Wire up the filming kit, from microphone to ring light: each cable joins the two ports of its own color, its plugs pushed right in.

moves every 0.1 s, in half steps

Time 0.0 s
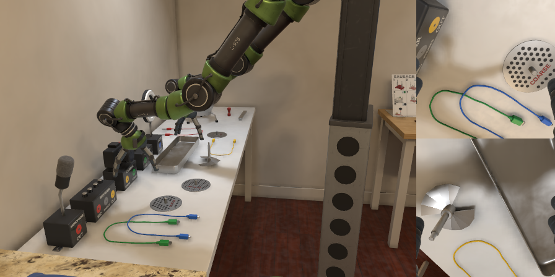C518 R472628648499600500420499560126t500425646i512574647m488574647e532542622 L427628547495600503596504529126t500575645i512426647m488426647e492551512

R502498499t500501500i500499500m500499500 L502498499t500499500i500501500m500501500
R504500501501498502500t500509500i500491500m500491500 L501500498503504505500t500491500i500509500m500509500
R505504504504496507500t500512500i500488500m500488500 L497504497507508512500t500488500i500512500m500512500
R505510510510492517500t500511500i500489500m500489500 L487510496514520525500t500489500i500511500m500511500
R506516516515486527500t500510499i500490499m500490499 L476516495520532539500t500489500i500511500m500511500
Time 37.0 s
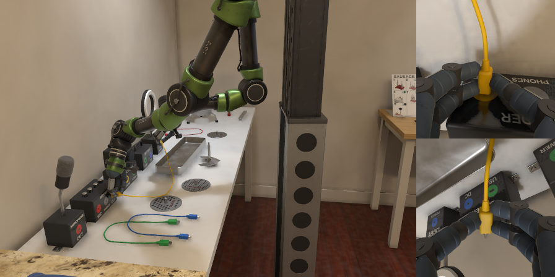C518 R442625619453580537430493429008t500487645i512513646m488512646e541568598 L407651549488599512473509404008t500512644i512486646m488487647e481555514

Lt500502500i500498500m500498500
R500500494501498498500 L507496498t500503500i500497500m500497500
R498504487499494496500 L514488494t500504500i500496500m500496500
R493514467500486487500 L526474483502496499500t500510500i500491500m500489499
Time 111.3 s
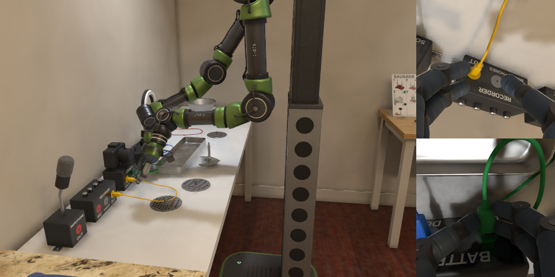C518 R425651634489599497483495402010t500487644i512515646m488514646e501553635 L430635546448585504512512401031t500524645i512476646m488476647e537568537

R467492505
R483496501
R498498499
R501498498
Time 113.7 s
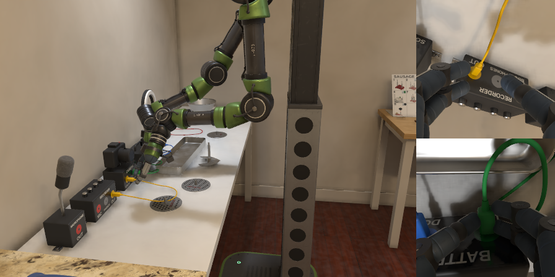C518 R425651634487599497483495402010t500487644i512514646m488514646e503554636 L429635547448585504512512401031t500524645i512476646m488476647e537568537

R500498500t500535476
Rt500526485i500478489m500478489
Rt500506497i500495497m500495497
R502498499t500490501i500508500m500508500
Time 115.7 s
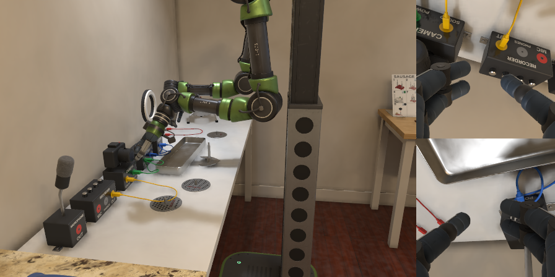C518 R454623688486594532454523414031t500475646i512523647m488523647e540568649 L430615555442581511498512401031t500524645i512476646m488476647e543567533

R592450635531530494500 L508472509499506504500
R597450631531530493500 L506472508
R605450627532530491500 L506474508499506502500
R608448621532530491500 L506474508501504502500
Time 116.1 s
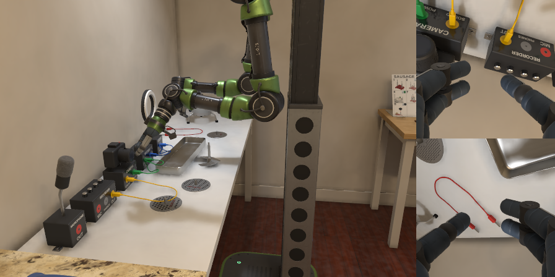C518 R468615709495588548442536427031t500475646i512523647m488523647e545568649 L431611556441580513495512401031t500524645i512476646m488476647e544567533

R613448612532530489500 L506476508501504502500
R611450603531528488500 L507476506501504504500
R595460582524524488500 L505480506
R571470558519518491500 L505486504
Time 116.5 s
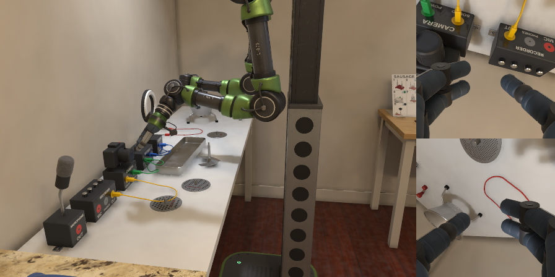C518 R487607728509578562434551445031t500475646i512523647m488523647e549568649 L432607558440579514492512401031t500524645i512476646m488476647e545567532

R543482531512510493500
R521490514 L502496501500502500500
hold
hold
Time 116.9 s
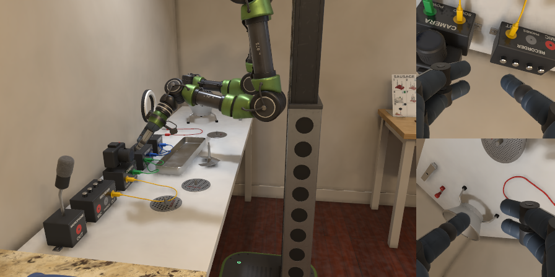C518 R492605732514575565433556451031t500475646i512523647m488523647e549568649 L432606558440579515491512401031t500524645i512476646m488476647e545567532

hold
hold
hold
L502500499
L503500497
R502498499
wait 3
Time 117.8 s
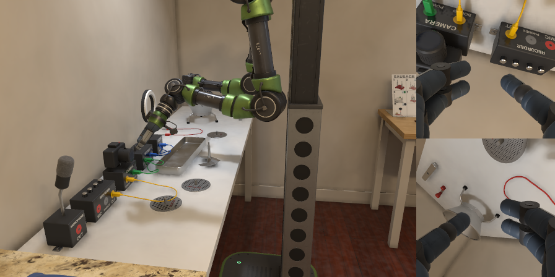C518 R492604732514574565433556451031t500475646i512523647m488523647e549568649 L432606558440579515491512401031t500524645i512476646m488476647e546566532

hold
B500497500
B500491501
B500484501
B500478502
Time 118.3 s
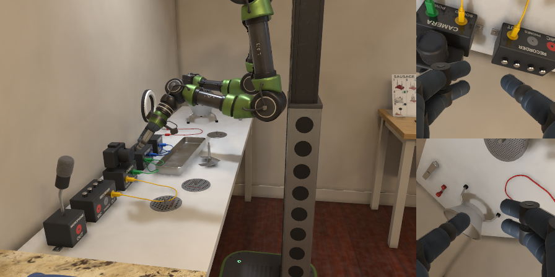C518 R492604734514574566434556451031t500475646i512523647m488523647e550568652 L433607560440579515491512401031t500524645i512476646m488476647e547566535

B500472502
R503502505 B499466503
B499460504
B499455504
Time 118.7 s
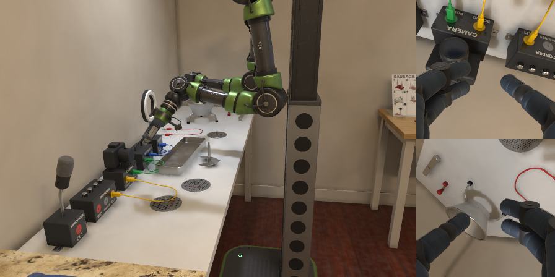C518 R494604745514574565434556450031t500475646i512523647m488523647e552568665 L435606570440579515492512401031t500524645i512476646m488476647e550566548

B500450504
B500445504
B500441505
B499437506
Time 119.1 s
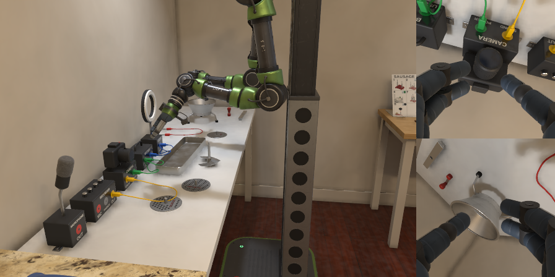C518 R497604768513574566435556449031t500475646i512523647m488523647e556568686 L441606592440579514493512401031t500524645i512476646m488476647e555566569

B499434506
B500431506
B500430506
B500428506
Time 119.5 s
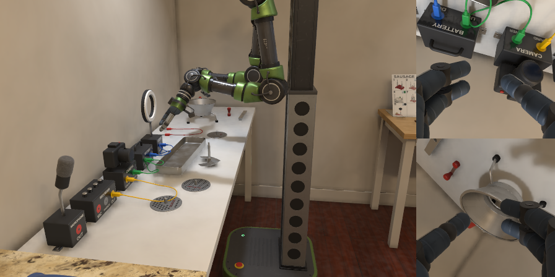C518 R500604794512574566435556448031t500475646i512523647m488523647e560568713 L447606617440579513495512401031t500524645i512476646m488476647e562566596

B499427506
B499427507
B499427507
B500428506
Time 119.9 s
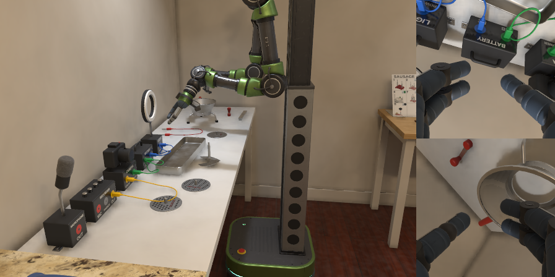C518 R502605822511574566437556447031t500475646i512523647m488523647e565568742 L453606645439579511497512401031t500524645i512476646m488476647e568566625

B500429506
B500432506
B499434506
B499437505
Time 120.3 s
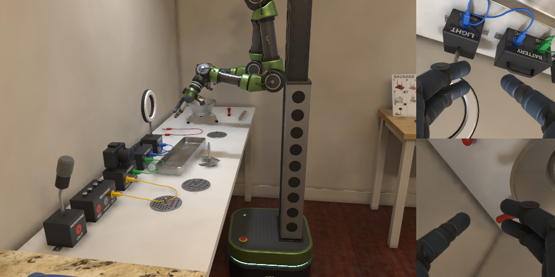C518 R504605849510575566437556446031t500475646i512523647m488523647e568568770 L458606671439579510499512401031t500524645i512476646m488476647e573566653

B500441505
B500445505
B500450505
B499455504
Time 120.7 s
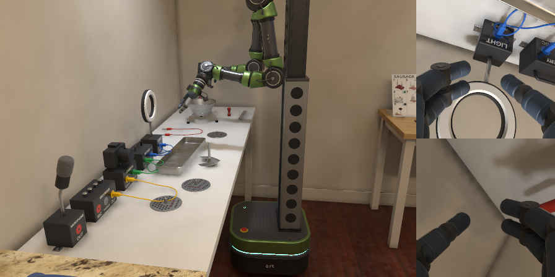C518 R506605871509575566438556445031t500475646i512523647m488523647e570568793 L462606692439579509500512401031t500524645i512476646m488476647e578566676

B500460503
B499466503
B500472503
B500478502
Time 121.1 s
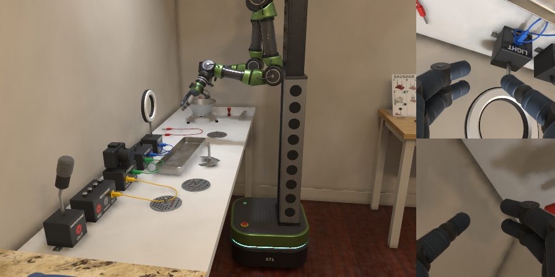C518 R507605885508575566439556444031t500475646i512523647m488523647e572568807 L464606705439579509501512401031t500524645i512476646m488476647e580566690

B500484501
B500491501
hold
hold
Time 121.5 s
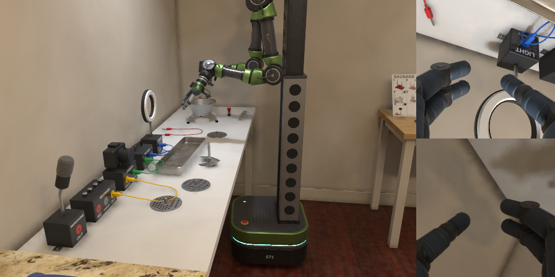C518 R507605889508575566439556444031t500475646i512523647m488523647e572568811 L465606709439579509501512401031t500524645i512476646m488476647e581566695

hold
hold
hold
hold
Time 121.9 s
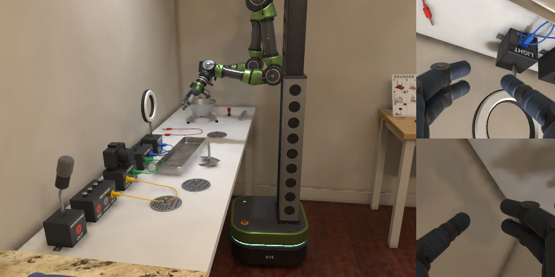C518 R507604888508574566439556444031t500475646i512523647m488523647e572568811 L465606708439579509501512401031t500524645i512476646m488476647e581566694

R502502501 L502500501
R502512501e500512500 L502512499e500512500
R502526499e500528500 L502528499e500530500
R502546499e500546500 L502548499e500546500
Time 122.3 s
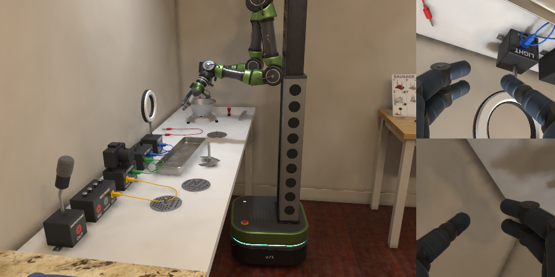C518 R507606889508574566439556444031t500475646i512523647m488523647e572570811 L465608709439579509501512401031t500524645i512476646m488476647e581568695

R502562499e500556500 L502564499e500556500
R502568499e500560500 L502566501e500560500
R502566501e500560500 L502566501e500560500
R502562499e500560500 L502562501e500560500
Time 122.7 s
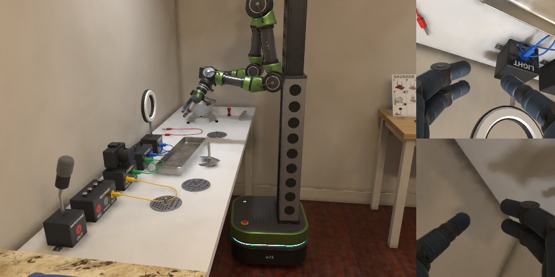C518 R507616889508574566439556444031t500475646i512523647m488523647e572578811 L465618709439579509501512401031t500524645i512476646m488476647e581576695

R502558499e500560500 L502560499e500560500
R502560499e500560500 L502558499e500560500
R501556498e500560500 L502556499e500560500
R500548500e500560500 L502546499e498560499
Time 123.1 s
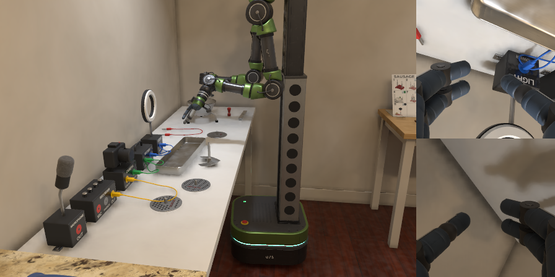C518 R507624888508574566439556444031t500475646i512523647m488523647e572587811 L465626709439579509501512401031t500524645i512476646m488476647e581585695

R500530500e500546500 L502530499e498546501
hold
hold
hold
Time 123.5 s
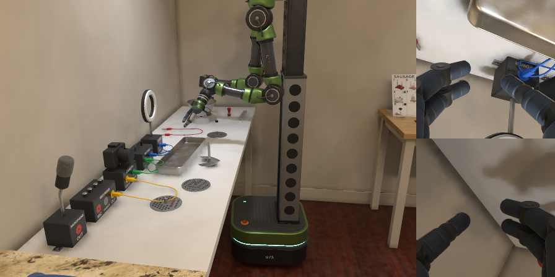C518 R506629889508574566439556444031t500475646i512523647m488523647e572593811 L465631709439579509501512401031t500524645i512476646m488476647e581591695

hold
R502498507499502502500 L489506516501500498500
R500492515499504504500 L473510536500500494500
R497482532499506510500 L450518573501502490500
